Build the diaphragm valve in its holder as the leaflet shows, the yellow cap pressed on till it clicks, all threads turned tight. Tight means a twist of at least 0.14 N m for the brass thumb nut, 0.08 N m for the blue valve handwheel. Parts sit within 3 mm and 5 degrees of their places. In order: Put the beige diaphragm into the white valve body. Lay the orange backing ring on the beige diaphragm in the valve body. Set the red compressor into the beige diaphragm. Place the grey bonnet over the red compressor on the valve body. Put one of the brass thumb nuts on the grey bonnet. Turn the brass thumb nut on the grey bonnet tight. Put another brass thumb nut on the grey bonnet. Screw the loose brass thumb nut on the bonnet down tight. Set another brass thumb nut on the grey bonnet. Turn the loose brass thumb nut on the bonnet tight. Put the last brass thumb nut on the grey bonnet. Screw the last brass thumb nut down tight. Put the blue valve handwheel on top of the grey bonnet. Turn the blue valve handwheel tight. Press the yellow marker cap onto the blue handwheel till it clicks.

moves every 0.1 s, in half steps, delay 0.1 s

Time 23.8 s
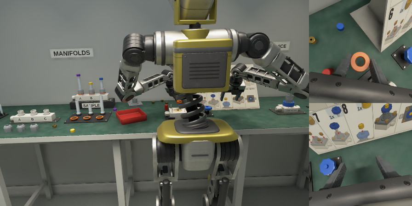C517 R605588538501585552600500498076e652552455 L538595562540584538568500427047e461562499

L475454401500486500500
L477480397498488499500
L482498415498490499500
L487508440
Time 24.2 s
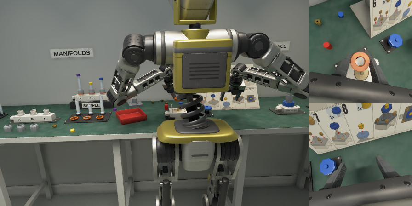C517 R605588538501585552600500498076e652552455 L532586541536584541575500434047e452565491

L493510462500496500500
L496506480
L498504491
hold
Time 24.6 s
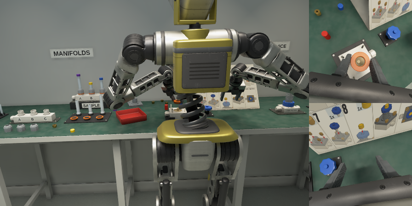C517 R605588538501585552600500498076e652552455 L531587534535583542577500436047e449567485

L500500500
hold
L500502500
L499518502
L501536504
L501540502
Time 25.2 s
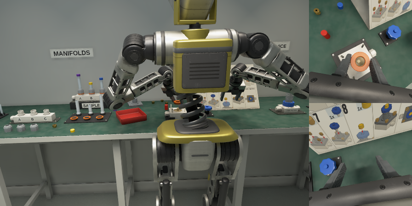C517 R605588538501585552600500498076e652552455 L531589534535584542577500436047e449567484

L500538500
L500534500
L500528500
L500516500
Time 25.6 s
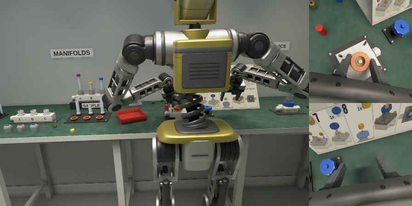C517 R605588538501585552600500498076e652552455 L531597534535584542577500436047e448568481

hold
hold
L498502499499500502510
L498502499499500502507
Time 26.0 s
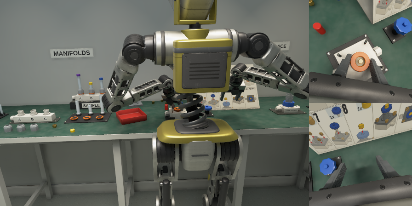C517 R605588538501585552600500498076e652552455 L531599534535583542577500436047e448569480

hold
hold
L500492500
L500474500
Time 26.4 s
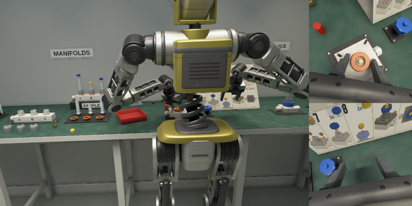C517 R605588538501585552600500498076e652552455 L531599534535584542577500436054e448569481

L493452515500498500500
L483440535500496500497
L470456560501496498500
L456492583501494498496
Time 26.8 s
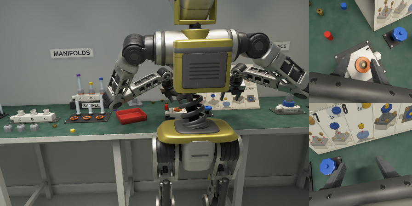C517 R605588538501585552600500498076e652552455 L528589539534584543578500437051e448566485

L448520595502492499491
L448530595502492499500
L455526580502494499500
L466520559502496499500
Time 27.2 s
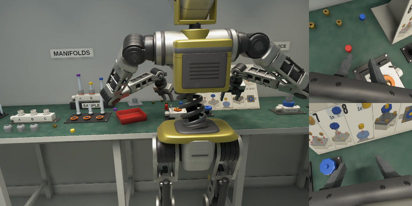C517 R605588538501585552600500498076e652552455 L518593559533583545581500441042e445562489

L478512539
L489508524502498501500
L495504511500498500497
hold
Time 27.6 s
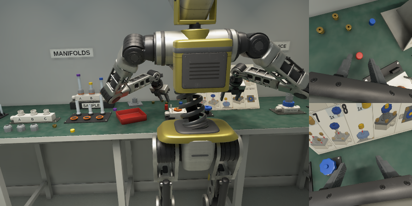C517 R605588538501585552600500498076e652552455 L514595567532582547582500443040e445561491

L500500500
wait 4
L506514508500498500500
L512528516499496498500
L512538516499494498500
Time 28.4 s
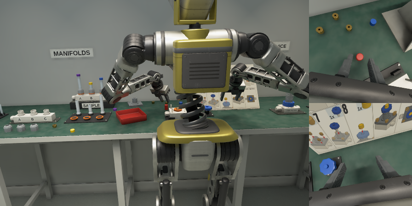C517 R605588538501585552600500498076e652552455 L515597568532582547583500444039e446561491

L510542516499496498500
L506540508499498498500
L501532502
L500518500502502501500
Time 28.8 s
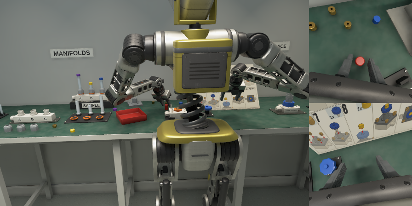C517 R605588538501585552600500498076e652552455 L516605571533582547584497446039e450563491

L500506500503504503477
L500500500503504503500
L500498500501504502500
hold
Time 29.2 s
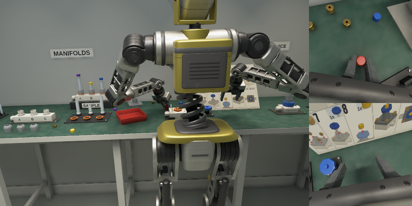C517 R605588538501585552600500498076e652552455 L516607571533582547583500444021e451564491

hold
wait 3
L501478498
L502454492
L512432468
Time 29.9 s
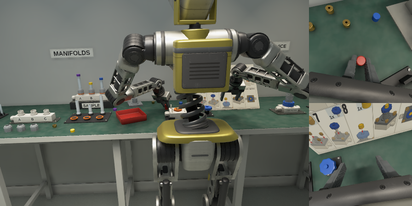C517 R605588538501585552600500498076e652552455 L516607571533582547582500443021e450563491

L524422440
L532422422
L537432411
L540456401
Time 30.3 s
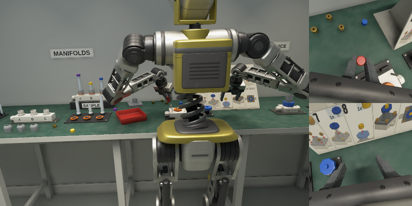C517 R605588538501585552600500498076e652552455 L521589559533582547582500443021e447562491

L543482400
L535500417
L524508440
L515508465
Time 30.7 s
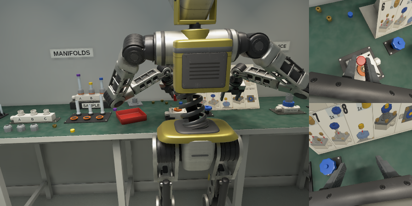C517 R605588538501585552600500498076e652552455 L528584541533582547582500443021e449566487

L510504482
L505504491
hold
hold
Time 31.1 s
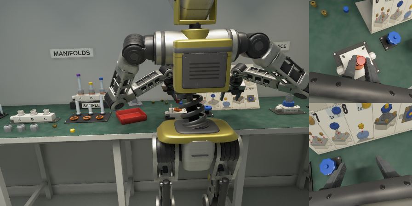C517 R605588538501585552600500498076e652552455 L531585534533582547582500443021e450567485

hold
L498516501
L498534501
L498540501
L500538500
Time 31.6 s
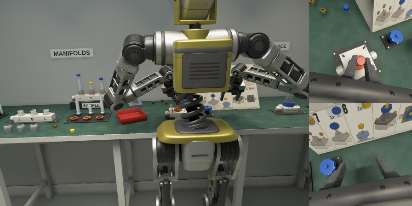C517 R605588538501585552600500498076e652552455 L531589534533582547582500443021e449568483

L500534500
L500528500
L498516499
hold
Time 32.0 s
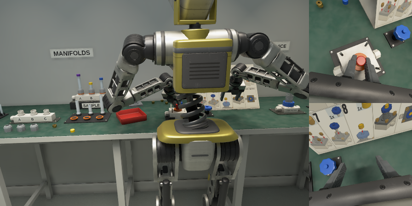C517 R605588538501585552600500498076e652552455 L531595534533582547582500443021e449569480

hold
hold
L502498501500500500511
hold
L500500500
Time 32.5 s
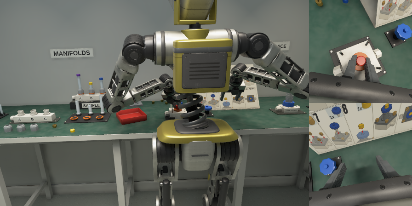C517 R605588538501585552600500498076e652552455 L530597534533582547582500443021e449569480

hold
L500488500
L500466500
L482456518500496500504
L453464546498484501500
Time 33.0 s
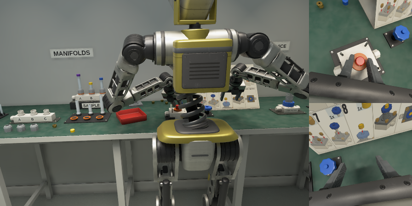C517 R605588538501585552600500498076e652552455 L531593534533582547582500443032e449569481

L427482570495476503504
L413498582498472501500
L405506588498470501504
L405508588498468501500
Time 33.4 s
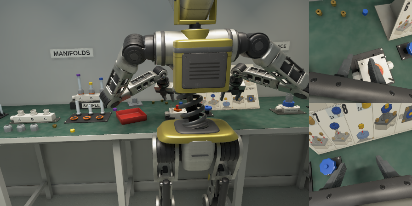C517 R605588538501585552600500498076e652552455 L519588545525583549589500454040e444564485

L407508589499468502504
L405510588501468502500
L405510588502468501504
L407508589502468501500
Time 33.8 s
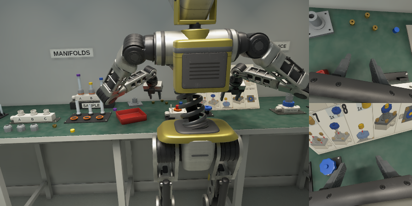C517 R605588538501585552600500498076e652552455 L496591567511584553598500480048e441560487

L407508587502470501505
L407508587504470501500
L416506579504472501500
L432506565504476501500
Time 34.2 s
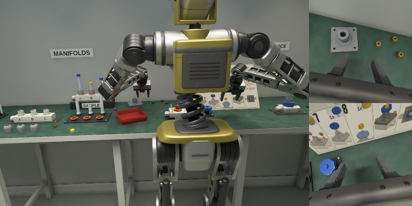C517 R605588538501585552600500498076e652552455 L475592587498583555600500503057e443557493

L451504546504484501503
L470502529504490501500
L485500514
L496500505502498501500
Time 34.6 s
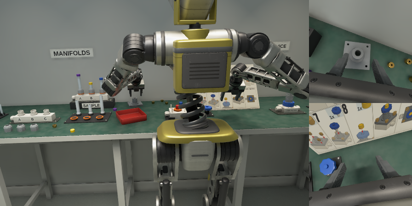C517 R605588538501585552600500498076e652552455 L464593598490582556599500516060e446554499

hold
L502500501500500500500
hold
hold
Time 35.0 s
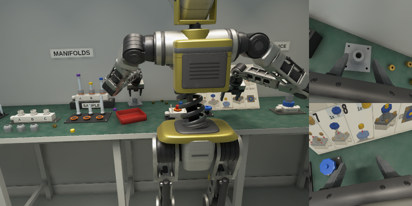C517 R605588538501585552600500498076e652552455 L463593599490582557598500517060e446554499

L495514509501498498500
L491530516501496496500
L492540519499494496500e511492514
L493542517499494498500e508488515
L495538511501496498500e508494509
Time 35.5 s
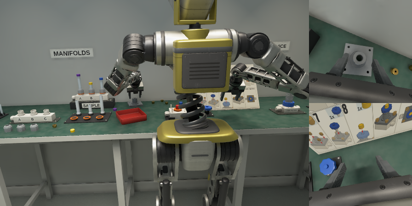C517 R605588538501585552600500498076e652552455 L462599601490582556598498520060e448553501

L499532504
L500518500499502502500
L501508498499504504466
L500500500501506502500
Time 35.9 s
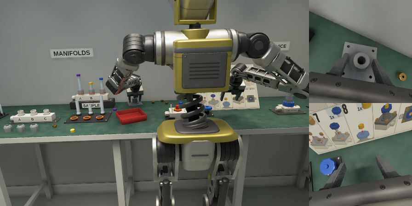C517 R605588538501585552600500498076e652552455 L461606603490582556598498521060e450553502

L498500499499506502500
hold
L500500500499500502500
hold
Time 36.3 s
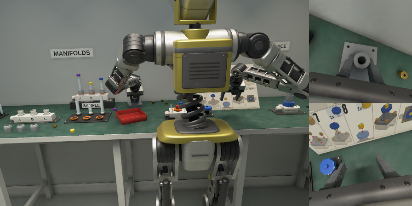C517 R605588538501585552600500498076e652552455 L461606603490582556598499518035e449552502

hold
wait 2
L501480496
L507460490
L529448467500504500500
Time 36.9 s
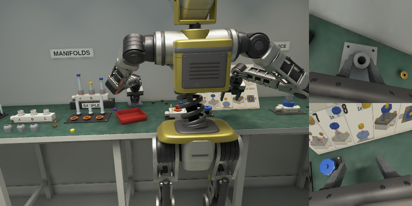C517 R605588538501585552600500498076e652552455 L461604602490582556598500518035e449552502

L551450440500506500500
L565452423500508500500
L569454416500508500500
L570458412500508500500
